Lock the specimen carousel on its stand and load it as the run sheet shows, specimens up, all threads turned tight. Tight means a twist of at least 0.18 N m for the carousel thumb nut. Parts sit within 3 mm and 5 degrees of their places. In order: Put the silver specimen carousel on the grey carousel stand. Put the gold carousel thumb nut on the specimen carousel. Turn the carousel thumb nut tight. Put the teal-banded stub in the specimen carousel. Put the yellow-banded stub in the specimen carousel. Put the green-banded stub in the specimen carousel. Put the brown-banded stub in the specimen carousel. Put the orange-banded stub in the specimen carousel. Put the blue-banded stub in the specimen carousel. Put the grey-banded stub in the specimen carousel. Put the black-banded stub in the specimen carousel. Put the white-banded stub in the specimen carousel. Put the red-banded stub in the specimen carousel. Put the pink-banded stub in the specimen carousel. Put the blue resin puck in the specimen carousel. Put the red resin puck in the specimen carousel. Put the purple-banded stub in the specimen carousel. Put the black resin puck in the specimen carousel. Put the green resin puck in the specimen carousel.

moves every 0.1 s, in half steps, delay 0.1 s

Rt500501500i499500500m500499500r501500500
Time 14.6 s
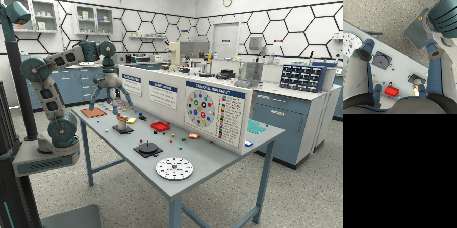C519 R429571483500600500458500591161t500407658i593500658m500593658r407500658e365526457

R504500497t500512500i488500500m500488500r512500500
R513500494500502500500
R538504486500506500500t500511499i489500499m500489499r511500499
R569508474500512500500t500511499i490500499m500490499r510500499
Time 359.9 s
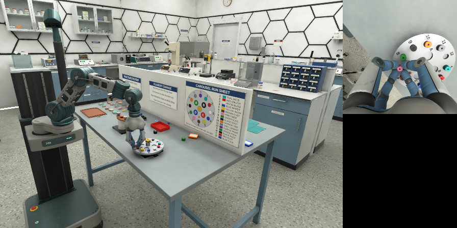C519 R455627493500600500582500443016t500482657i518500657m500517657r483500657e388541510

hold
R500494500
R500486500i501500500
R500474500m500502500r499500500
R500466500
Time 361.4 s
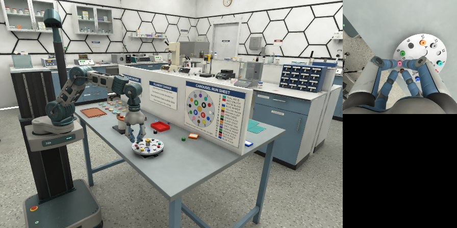C519 R455619493500600500582500443027t500477659i523500659m500522658r477500659e386539510

Rt500445497i579500484m500560496r421500484
Rt500460493i555500479m500543493r446500480
Rt500478494i527500484r475500486
Ri512500491r487500490
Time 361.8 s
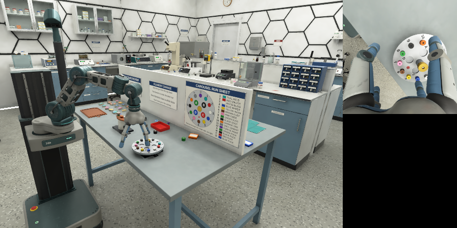C519 R455619493500600500582500443151t500415660i607500651m500585660r393500651e386539510

Ri510500491r489500491
R500498500t500506500m500495500
R500492502t500512500m500488500
R499480506500498500500t500511500
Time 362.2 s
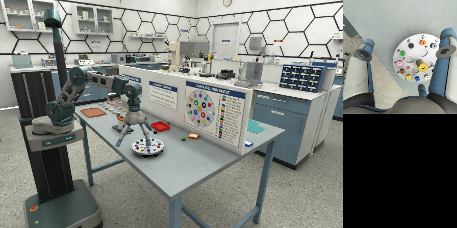C519 R455619493500600500582500443161t500408658i622500640m500592658r378500640e386539510

R496456525500492500500t500510499m500490499r499500499
R494436550500482502500t500511499i501500500m500490499
R491434583500472500500t500511500m500489500
R487446608500464500500t500512500m500489500
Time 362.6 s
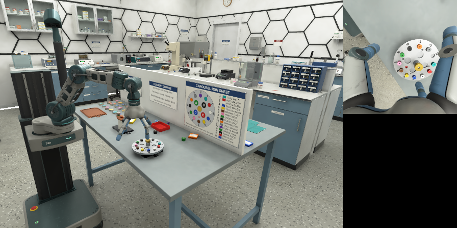C519 R454611498500600500585500448135t500424657i624500638m500577658r376500638e384537513

R483468620500460502500t500513500m500488500
R484486626500458502500t500512500m500489500
R486498626500456502500t500512500m500489500
R484500626500456500500t500512500m500488500
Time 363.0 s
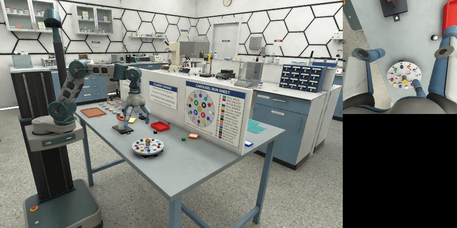C519 R451603522500600500597500474105t500440657i624500638m500564658r376500638e380532524

R484500626502458500500t500512500m500488500
R484498626502458500500t500512500m500488500
R484500626500458502500t500512500m500488500
R485500628500458502500t500512500m500487500
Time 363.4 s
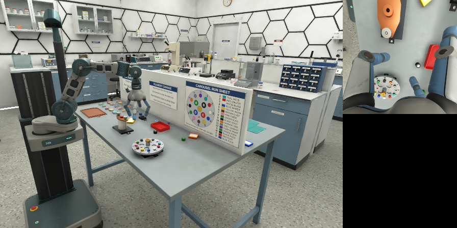C519 R448603549500600500600500506076t500455658i624500638m500550658r376500638e378531535

R487500628500456500500t500512500m500487500
R484500626502456500500t500510500m500487500
R484500626502458500500t500505500m500488500
R484500626502458500500t500503500m500494500
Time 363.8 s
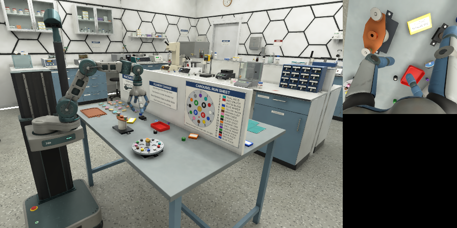C519 R446603573500600499594501534049t500468658i624500638m500537658r376500638e380533548

R484500626500458500500t500503499m500497499
R484500626500458500500t500501500m500498500
R486500626502458500500
R486504626502456500500m500499500
